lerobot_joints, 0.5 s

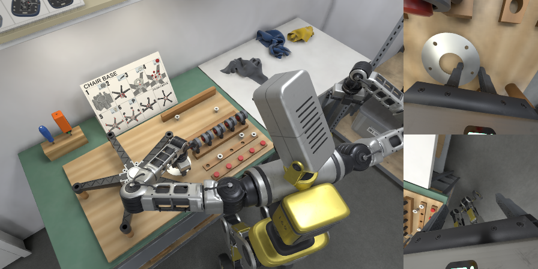R joints 126 89 -101 122 -75 111 -109, 300 -380 257, 0 0 -100, -57 -82 0, 110. L joints 80 74 -101 119 77 -74 -32, 350 314 31, 0 0 -100, -98 -18 0, 37. Torso joints 373. Base. Camera -231 401 1124, 55 -18 -81, -31 -95 -1
{"right_j1.pos": 126.0, "right_j2.pos": 89.2, "right_j3.pos": -100.6, "right_j4.pos": 122.0, "right_j5.pos": -75.4, "right_j6.pos": 111.0, "right_j7.pos": -109.5, "right_grip.pos": 100, "left_j1.pos": 80.0, "left_j2.pos": 73.8, "left_j3.pos": -101.0, "left_j4.pos": 119.0, "left_j5.pos": 77.2, "left_j6.pos": -73.7, "left_j7.pos": -32.4, "left_grip.pos": 33, "t1.pos": 373.3, "forward.pos": 0.0, "left.pos": 0.0, "turn_left.pos": 0.0}

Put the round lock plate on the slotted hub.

{"right_j1.pos": 126.0, "right_j2.pos": 89.2, "right_j3.pos": -100.6, "right_j4.pos": 122.0, "right_j5.pos": -75.4, "right_j6.pos": 111.0, "right_j7.pos": -109.5, "right_grip.pos": 100, "left_j1.pos": 86.2, "left_j2.pos": 77.1, "left_j3.pos": -94.9, "left_j4.pos": 122.2, "left_j5.pos": 84.6, "left_j6.pos": -83.2, "left_j7.pos": -33.8, "left_grip.pos": 24, "t1.pos": 373.5, "forward.pos": 0.0, "left.pos": 0.0, "turn_left.pos": 0.0}
